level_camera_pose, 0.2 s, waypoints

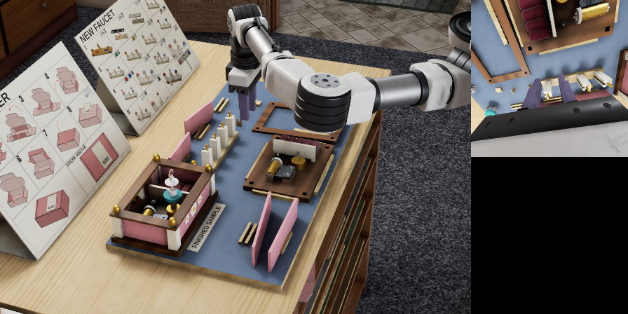R 6 943 1536, 1 100 0, -35 0 -94, 33. Base. Camera 1060, -1 57 82, 100 2 0
R502736634501600500465500406033 B500500500

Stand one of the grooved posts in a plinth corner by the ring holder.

R493734640500600500465500406033
